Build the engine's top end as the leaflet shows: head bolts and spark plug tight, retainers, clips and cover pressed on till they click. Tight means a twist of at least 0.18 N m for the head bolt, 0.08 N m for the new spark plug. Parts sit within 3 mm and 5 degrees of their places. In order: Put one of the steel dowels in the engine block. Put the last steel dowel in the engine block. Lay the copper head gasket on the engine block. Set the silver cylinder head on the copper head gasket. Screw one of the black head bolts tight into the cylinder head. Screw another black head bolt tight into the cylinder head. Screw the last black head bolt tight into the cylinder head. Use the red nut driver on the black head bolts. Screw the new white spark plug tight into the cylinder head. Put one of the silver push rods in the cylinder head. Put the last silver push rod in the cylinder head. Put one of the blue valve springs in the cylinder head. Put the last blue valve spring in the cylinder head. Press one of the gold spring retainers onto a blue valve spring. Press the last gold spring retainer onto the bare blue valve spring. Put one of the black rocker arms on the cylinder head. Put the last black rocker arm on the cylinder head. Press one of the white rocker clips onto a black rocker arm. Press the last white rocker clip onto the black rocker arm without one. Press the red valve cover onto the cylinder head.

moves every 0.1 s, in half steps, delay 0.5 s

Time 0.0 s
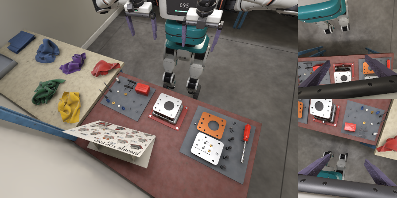C561 R477631421500600500408500540128e422597459 L545631386500600500591500460128e617582375

hold
B502500504
B506500514
B512500527
B518501540
R502500496 B524501552
L503500498 B528501561
B530502568
B531503572
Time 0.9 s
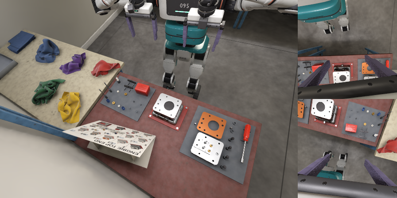C561 R479631416500600500407500536128e422597451 L548630384500600500593500464128e621582376

B532502573
B532502571
B530502567
B527502561
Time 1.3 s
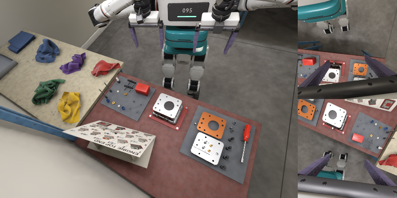C561 R488631393500600500402500519128e425597417 L562630374500600500598500481128e635582379

B523501552
B518501541
B513500529
R498500501 L498500501 B507500516
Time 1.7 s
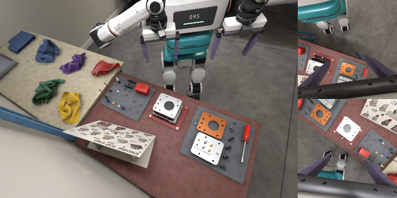C561 R502631370500600500400500500128e434597387 L578630366500600500600500500128e647582385

R497500502 L496500501 B502500501
B501500488
L498500501 B502500475
B504500464
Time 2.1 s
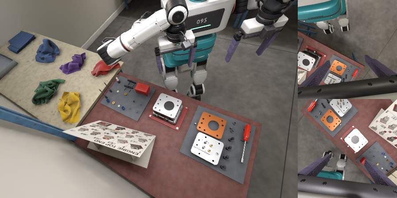C561 R516631355500600500401500485128e448597359 L592630363500600500599500515128e658582392

R499500498 L500500497 B505500453
B506499444
L497500500 B507499436
B508500430
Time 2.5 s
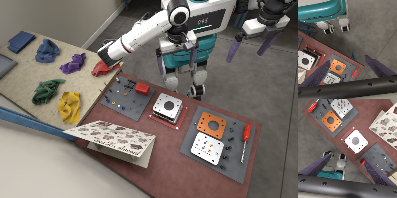C561 R514631355500600500401500487128e447597358 L590630361500600500599500513128e657582388

B508500426
R500500500 B508499425
B507499426
B507500429
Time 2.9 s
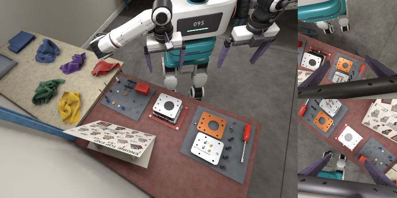C561 R499631359500600500400500504128e434597374 L576630352500600500600500496128e647582368

B507500434
B506500441
B505499449
B504499459
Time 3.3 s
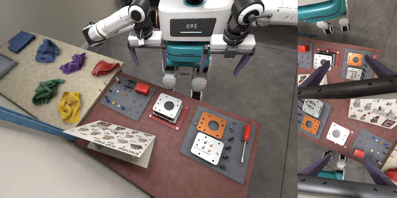C561 R481631368500600500404500526128e421597398 L554631344500600500596500474128e627582343

B503500471
R502500499 L503500500 B502500484
R503500498
hold
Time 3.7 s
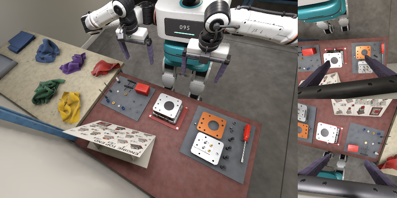C561 R469631379500600500410500544128e415598419 L536631341500600500590500456128e607582327

hold
hold
hold
R483498501e495496516 L514516492500500500460
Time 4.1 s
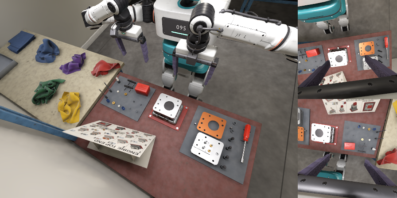C561 R466631382500600500413500549128e414598425 L530631341500600500587500451128e601582323

R461496502e490496533 L531536481500500500460
R437492503e486492554 L551558471500500500460
R420490503e486488564 L567574462500500500460
R414488505e488488564 L573582457500500500460
R416490506e494488555 L576586455500500500460
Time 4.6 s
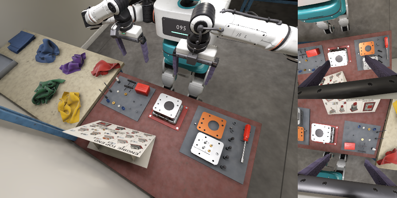C561 R465631382500600500413500549128e414597426 L531631341500600500587500451128e602583323

R428496504e497492542 L579588455499500498462
R444504502e497500530 L579588455
R466512501e497502520 L576586455
R483516501e498502514 L577586456
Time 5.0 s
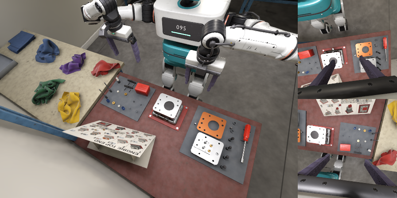C561 R450629383501600500413501549128e411595439 L543645334500600500587500451072e618594323

R496512501 L579588455
R500504500 L579588455
L578586454
L575584456
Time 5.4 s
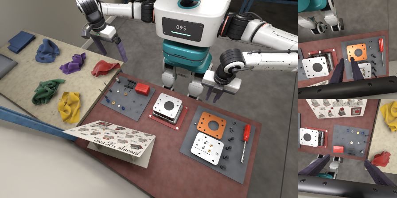C561 R436629384501600500413501549128e410595447 L560664324500600500587500451024e636606331

L568578461
L559570465
L542560476
L525550486
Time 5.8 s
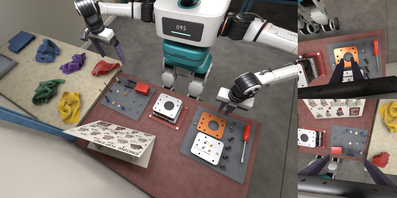C561 R435631384500600500413500549128e410595448 L577684314500600500587500451024e648613341

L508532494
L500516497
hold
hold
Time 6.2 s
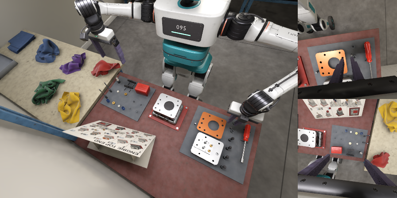C561 R435631384500600500413500549128e410595448 L591701305500600500587500451024e652616345

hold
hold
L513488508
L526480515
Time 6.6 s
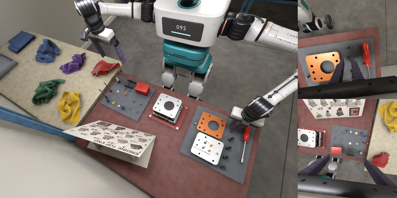C561 R435631384500600500413500549128e410595448 L593707304500600500587500451024e652616345

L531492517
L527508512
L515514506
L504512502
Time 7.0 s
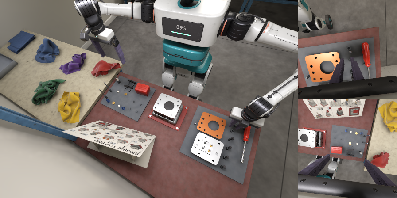C561 R435631384500600500413500549128e410595448 L593707304500600500587500451024e653616346

L500506500
hold
hold
L501520502
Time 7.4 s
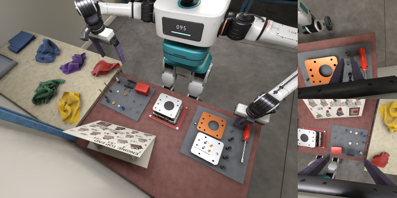C561 R435631384500600500413500549128e410595448 L599706307500600500587500451024e656615351

L501540502
L503538500
L502522499500500500476
L498510501
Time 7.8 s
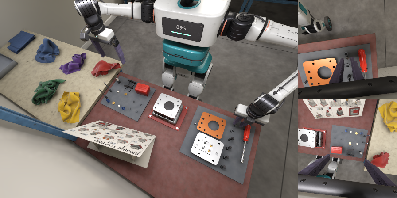C561 R435631384500600500413500549128e410595448 L600707307500600500587500451024e656616351

hold
L500500500
hold
hold
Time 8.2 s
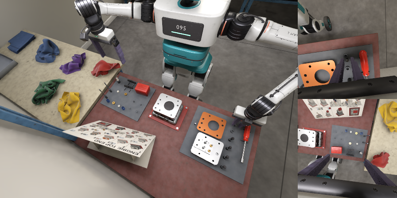C561 R435631384500600500413500549128e410595448 L600714307500600500587500451024e655616349

L500498500
L500486500
L496468501
L478446507
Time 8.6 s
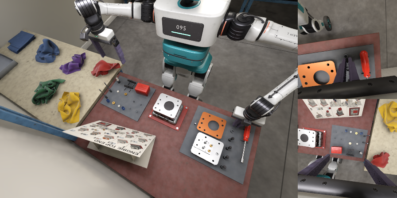C561 R435631384500600500413500549128e410595448 L600714308500600500587500451008e655616349

L455432514
L424440525
L398458535e458496441
L388468537e441492429
L385468537e430490425
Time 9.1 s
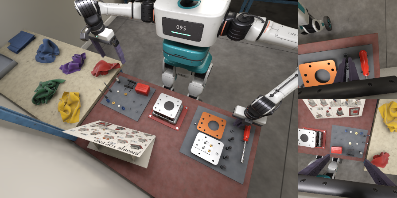C561 R435631384500600500413500549128e410595448 L599710308500600500587500451008e655616350

L386470539e422492426
L386468539e411490432
L385468537e402488437
L385468537e390484445
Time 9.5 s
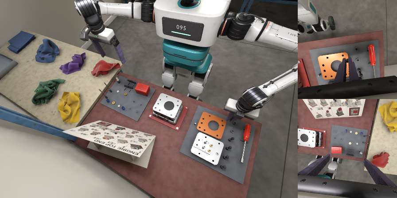C561 R435631384500600500413500549128e410595448 L581698314501600499587499451008e647615339

L386470539e388486455
L389468536e389484466
L398470535e397480477
L412478529
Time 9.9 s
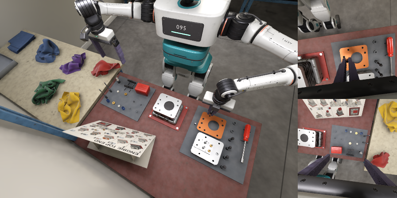C561 R435631384500600500413500549128e410595448 L555690323501600499587499451008e626612324

L433496521
L455514514
L478518507
L494514502
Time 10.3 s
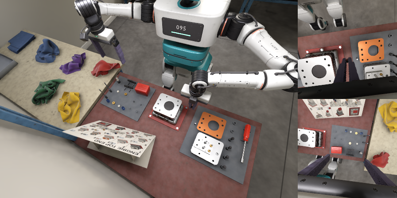C561 R435631384500600500413500549128e410595448 L531684331501600500587499451008e601608316

hold
hold
hold
hold
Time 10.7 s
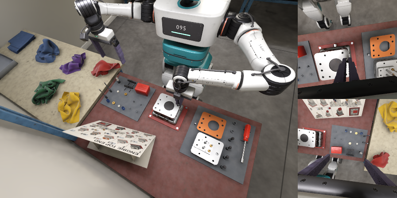C561 R435631384500600500413500549128e410595448 L518683335501600500587499451008e590609315

L502504499
L502506499
L502508499
L502510499
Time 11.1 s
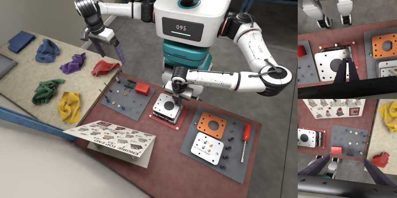C561 R435631384500600500413500549128e410595448 L518685336500600500587500451008e590610315

L500512500
L500510500
L500512500
L500510500
L500506500
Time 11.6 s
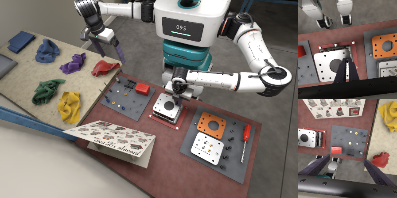C561 R435631384500600500413500549128e410595448 L518686335500600500587500451008e590611315

hold
hold
L500502500500500500514
L500502500500500500509
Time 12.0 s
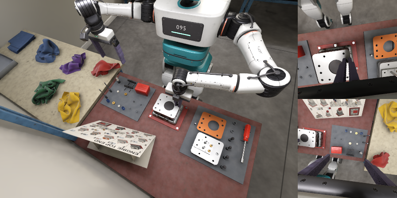C561 R435631384500600500413500549128e410595448 L518689335500600500587500451008e589612315

hold
hold
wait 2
L500492500
L500478500
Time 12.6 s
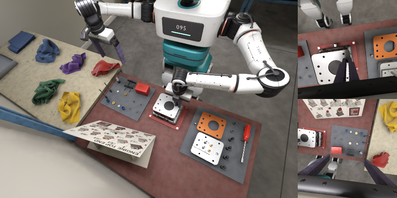C561 R435631384500600500413500549128e410595448 L518689335500600500587500451021e589612315

L508468491500514500506
L524468479500538500500
L537484469500558500500
L542512463500572500500e548504504
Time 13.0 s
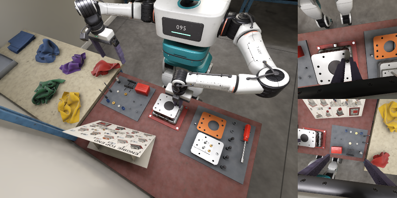C561 R435631384500600500413500549128e410595448 L518689335500600500587500451017e589612315

L544534462500578500500e549508505
L544540462500580500500
L545540463500580500500
L544542462499580498500
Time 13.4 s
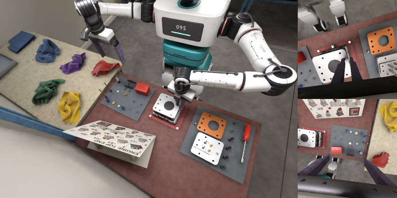C561 R435631384500600500413500549128e410595448 L523683331500600500572500431021e596610316

L542544463499580498500
L541544464500580500500
L537544469500568500500e529508508
L527546477498550501500
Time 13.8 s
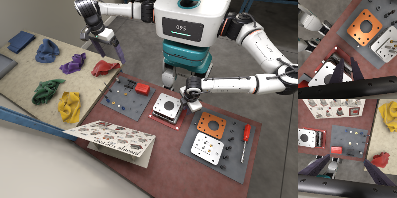C561 R435631384500600500413500549128e410595448 L532691323500600500520500402023e607613317

L516538485498530501500
L506524495
L500510500499502498500
hold
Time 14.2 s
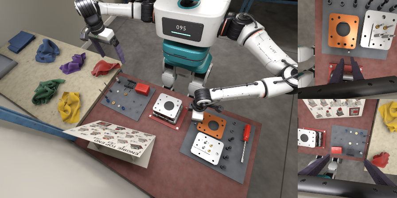C561 R435631384500600500413500549128e410595448 L540700316500600501468501405023e613616319

L500500500
hold
hold
L499520498
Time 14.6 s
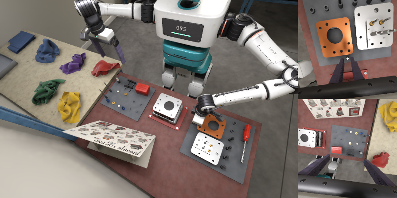C561 R435631384500600500413500549128e410596447 L543707313500600500451500413023e615618319

L499540498
L500538500
L502524499500500500476
hold
L500502500
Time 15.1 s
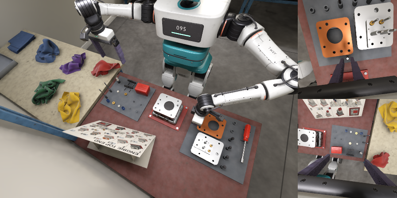C561 R435631384500600500413500549128e410596447 L543709313500600500451500413023e615619319

hold
hold
L500500500
L500496500
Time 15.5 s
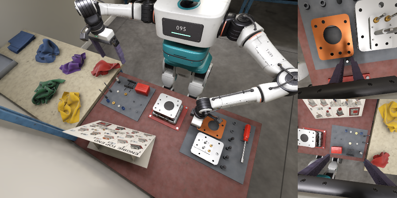C561 R435631384500600500413500549128e410596447 L543715313500600500451500413023e613622319

L500480500
L497460500
L484438505
L465420514
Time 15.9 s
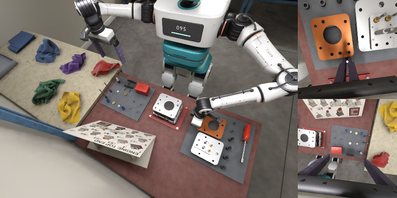C561 R435631384500600500413500549128e410596447 L543714313500600500451500413008e613622319

L443418521e456462485
L425426527e435464484
L412436529e421472485
L407444533e412478489
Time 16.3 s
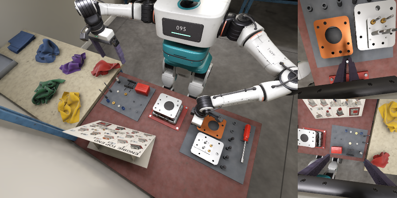C561 R435631384500600500413500549128e410596447 L542706314500600500451500413008e614619319

L401456535e404482495
L398468535e397484503
L397478536e397490510
L397486536500500503500e402496517
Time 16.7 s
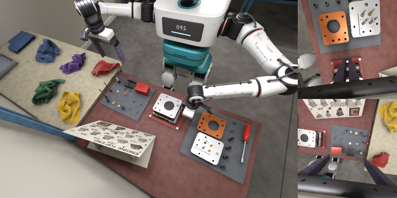C561 R435631384500600500413500549128e410595448 L526690319500600500451500413008e600611316

L407494533e413500521
L421498528e423502524
L442510519e445508520
L464522512e467512513
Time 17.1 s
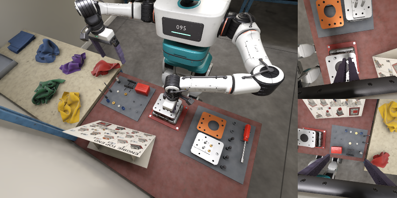C561 R435631384500600500413500549128e410595448 L504682327501600500451501413008e577608317

L484522505
L496514501
hold
hold
